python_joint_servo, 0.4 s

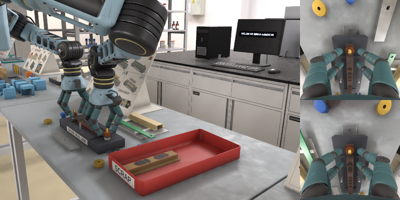R joints 66 43 -100 116 -118 71 79, 352 -105 912, 0 7 -100, -100 1 0, 33, tips 19 -25 131, 19 25 131, -19 24 131, -19 -24 131. L joints 60 42 -94 115 -120 75 76, 353 102 911, -1 -6 -100, 100 -1 -1, 33, tips 18 25 131, 19 -25 131, -19 -24 131, -19 25 131. Torso joints 831. Base. Camera -53 -843 1232, 60 75 -27, 78 -62 0
right.servo_j([1.144, 0.744, -1.742, 2.026, -2.059, 1.245, 1.381])
right.gripper.move(0.033)
right.move_thumb(0.019, -0.025, 0.131)
right.move_index(0.019, 0.025, 0.131)
right.move_middle(-0.019, 0.024, 0.131)
right.move_ring(-0.019, -0.024, 0.131)
left.servo_j([1.047, 0.730, -1.636, 2.008, -2.090, 1.316, 1.331])
left.gripper.move(0.033)
left.move_thumb(0.018, 0.025, 0.131)
left.move_index(0.019, -0.025, 0.131)
left.move_middle(-0.019, -0.024, 0.131)
left.move_ring(-0.019, 0.025, 0.131)
torso.move(0.831)
base.move(0.000, 0.000, 0.000)

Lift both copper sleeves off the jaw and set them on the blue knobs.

right.servo_j([1.133, 0.740, -1.747, 2.013, -2.074, 1.231, 1.380])
right.gripper.move(0.034)
right.move_middle(-0.019, 0.025, 0.131)
right.move_ring(-0.019, -0.025, 0.131)
left.servo_j([1.034, 0.729, -1.642, 1.998, -2.108, 1.298, 1.329])
left.move_thumb(0.019, 0.025, 0.131)
left.move_index(0.019, -0.024, 0.131)
